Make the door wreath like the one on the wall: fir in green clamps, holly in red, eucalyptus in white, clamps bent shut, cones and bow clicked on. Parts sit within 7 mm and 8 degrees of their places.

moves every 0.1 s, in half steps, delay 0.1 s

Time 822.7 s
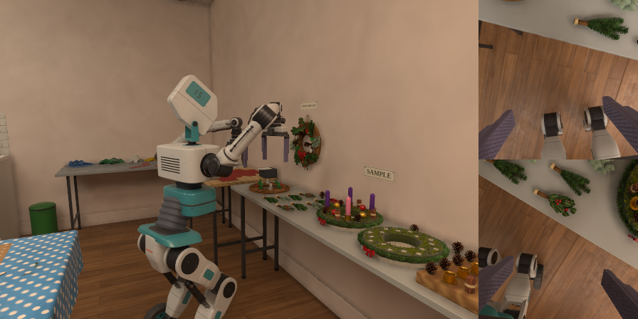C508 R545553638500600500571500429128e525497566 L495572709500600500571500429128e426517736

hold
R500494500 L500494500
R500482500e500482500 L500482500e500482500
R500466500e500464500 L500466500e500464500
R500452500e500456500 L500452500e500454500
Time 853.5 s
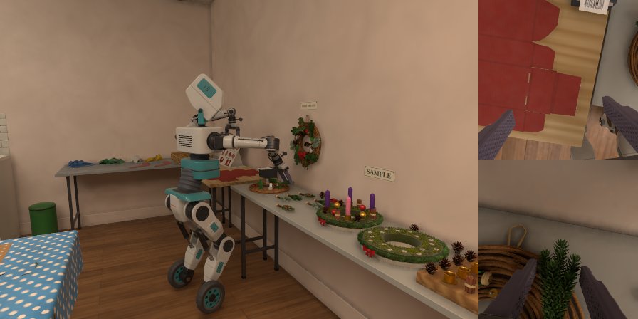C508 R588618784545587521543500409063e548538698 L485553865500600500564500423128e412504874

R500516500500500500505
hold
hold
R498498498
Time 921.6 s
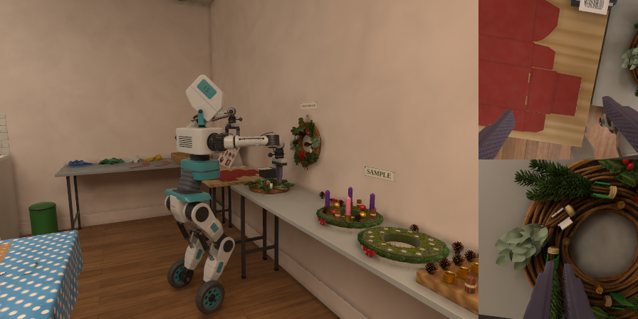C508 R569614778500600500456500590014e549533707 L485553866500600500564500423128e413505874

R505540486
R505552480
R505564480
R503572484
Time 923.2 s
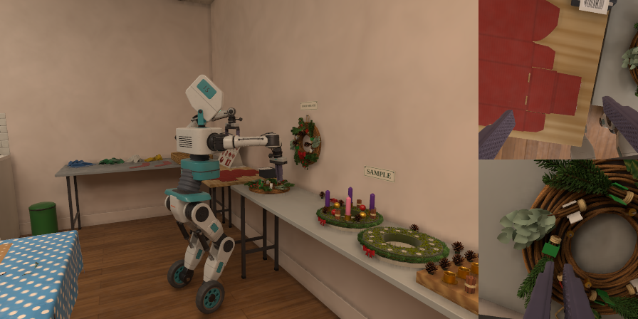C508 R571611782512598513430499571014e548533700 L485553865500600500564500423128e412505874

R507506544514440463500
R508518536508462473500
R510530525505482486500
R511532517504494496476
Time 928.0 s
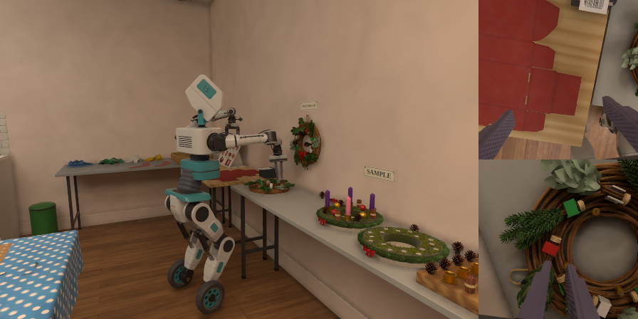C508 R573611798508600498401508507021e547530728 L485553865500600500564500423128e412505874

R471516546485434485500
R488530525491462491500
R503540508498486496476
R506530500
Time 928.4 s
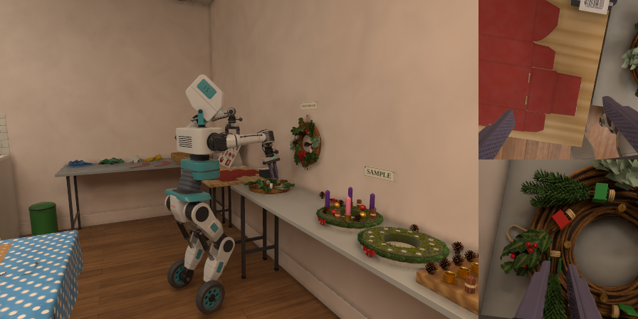C508 R566614808522597495412518457024e545530739 L485553865500600500564500423128e413505874

hold
hold
hold
hold
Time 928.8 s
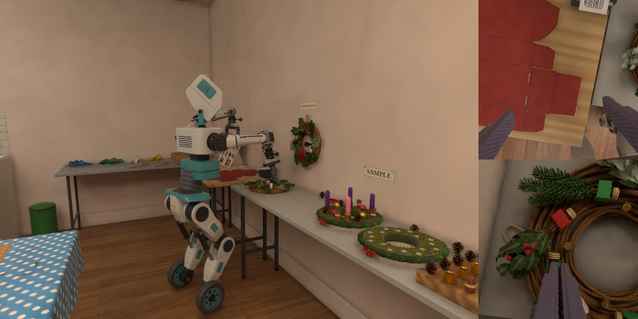C508 R567618808522597496412518456002e545532739 L485553865500600500564500423128e413505874

R500500500498500502500
R502502500493500515500
R504500500484500529500
R502502502482500533500
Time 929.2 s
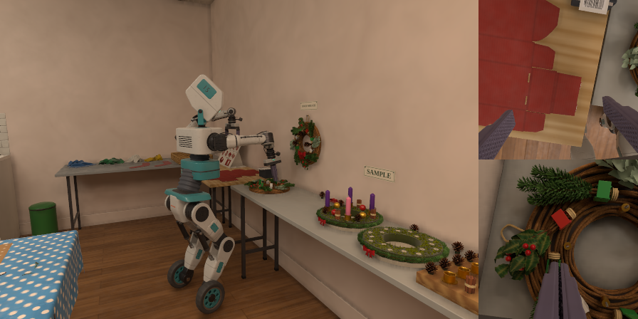C508 R567618808514599492411509456002e544533740 L485553865500600500564500423128e412505874

R502502502486500527500
R504502502487500521500
R502502500489500519500
R500500500
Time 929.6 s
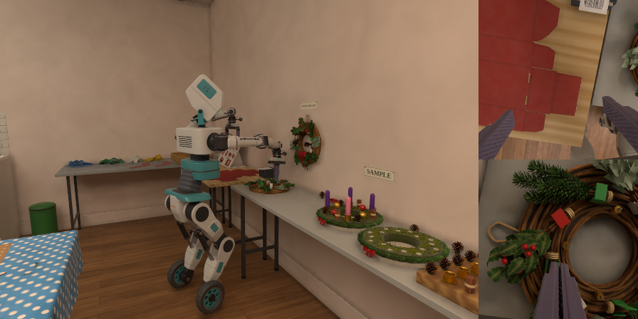C508 R567618808495598483411488456002e537538754 L485553865500600500564500423128e413505874

hold
hold
hold
R500500498498498500512
hold
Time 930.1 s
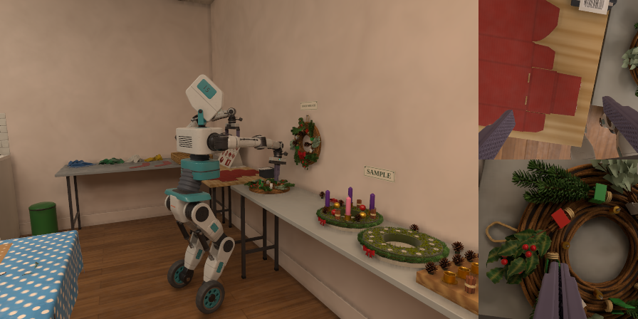C508 R568618808491598481411483457002e534540758 L485553865500600500564500423128e413505874

hold
hold
R502494500502500498500
R504478502512502495500
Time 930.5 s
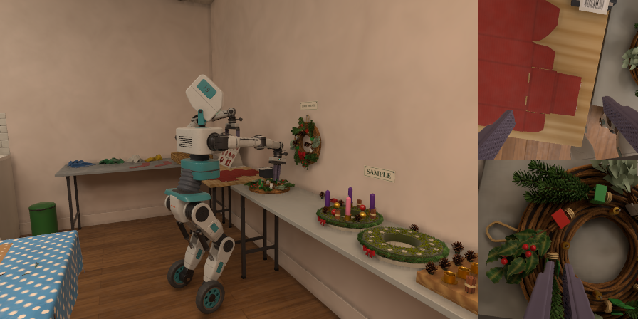C508 R567618808491598480412483456014e534540759 L485553865500600500564500423128e412505874

R506466504519504491500
R500466498521502491500
R490478495520500493500
R485498493516500493500
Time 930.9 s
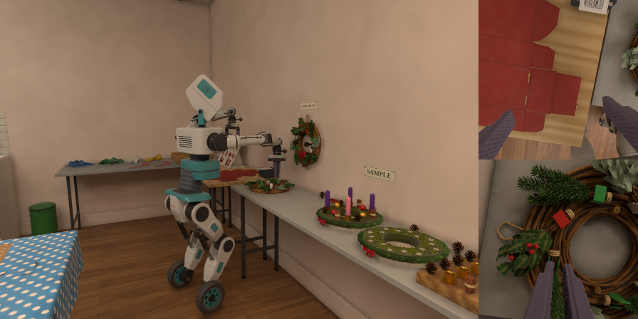C508 R568611808498600494410495456014e542534745 L485553865500600500564500423128e412505874

R486514495510500495500
R494522498506500500500
R500526502
R506528504
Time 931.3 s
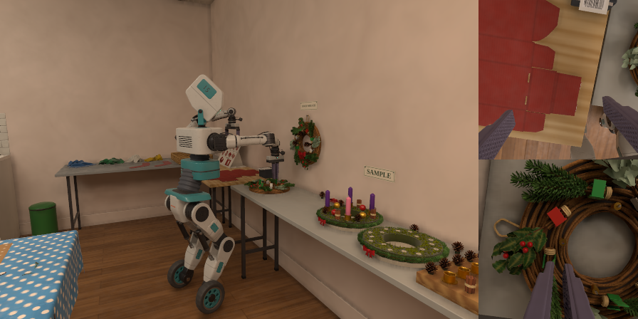C508 R566614807500600501410501456013e546533736 L485553865500600500564500423128e412505874

R512538505
R521550509
R517560507
R502560500
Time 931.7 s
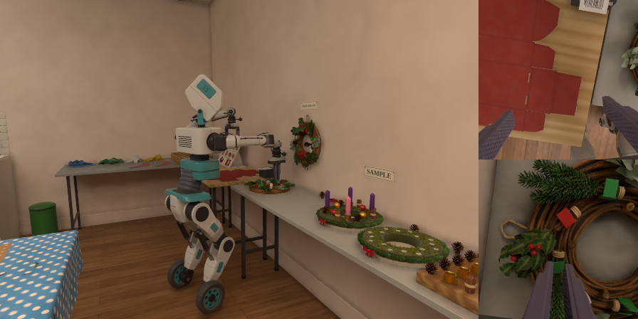C508 R570617809502600502410502456015e545535738 L485553865500600500564500423128e412505874

R494546496
R494546494
R494546494
hold
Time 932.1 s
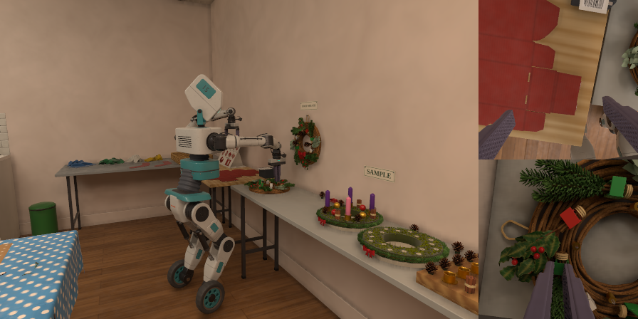C508 R570619810503600502410504456013e544537739 L484553865500600500564500423128e412505874

hold
R494554494
R494562494
R494564494
hold
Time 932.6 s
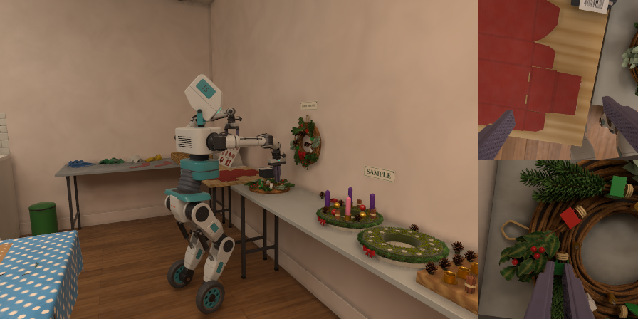C508 R570619810504600502410505456013e544537739 L484553865501600500564500423128e412505874

hold
R494544494
R492520495497500510500
R485482493499510510500e504482494 Le498500500
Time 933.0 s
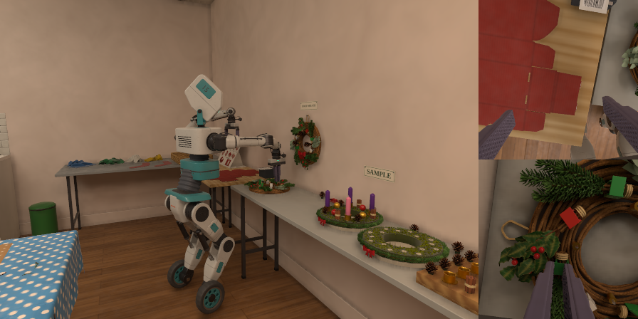C508 R570619810504600502410504456013e544537739 L484553865500600500564500423128e412505874

R478446494501526508504
R458444495507558508500
R435478490509588509506
R425500489509604511500
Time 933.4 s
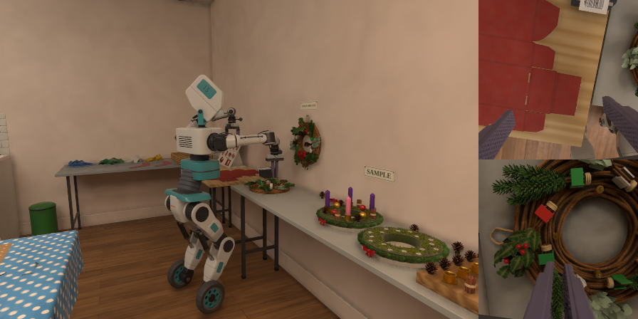C508 R565611809500600503402501478014e546531735 L485553865500600500564500423128e413505874

R425502491507608514509
R425500491505606516500
R427500489505606518500e506490466
R437508490503592518500e504494472
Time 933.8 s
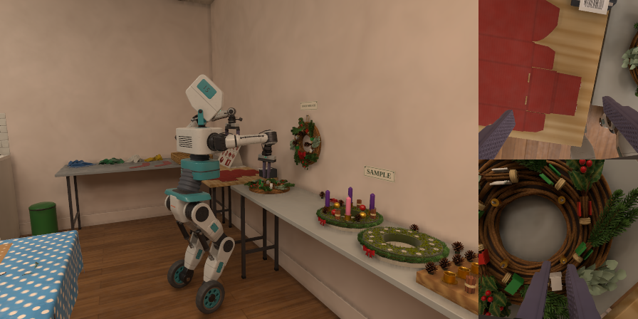C508 R548611806496599510416491553023e548530726 L485553865500600500564500423128e413505874

R450518495503570516500e501498488
R468532502501542510500e500512502
R486538505500516504477
R496530504
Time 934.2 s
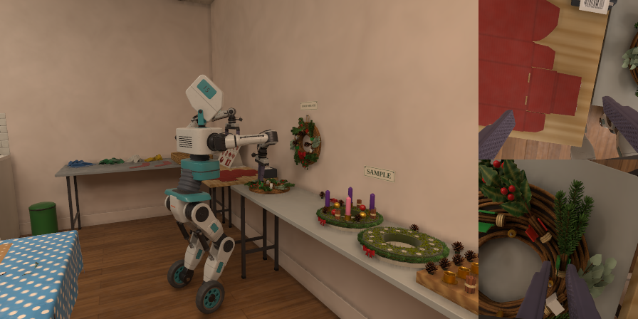C508 R537615806493598516457483588023e548530722 L485553865500600500564500423128e413505874

hold
hold
hold
hold
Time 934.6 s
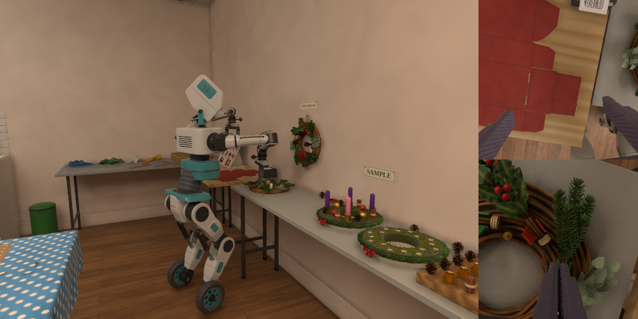C508 R537618806492598516457482588002e548532723 L485553865500600500564500423128e413505874

hold
R500502500479500491500
R500504500454500479500
R500504502440500472500
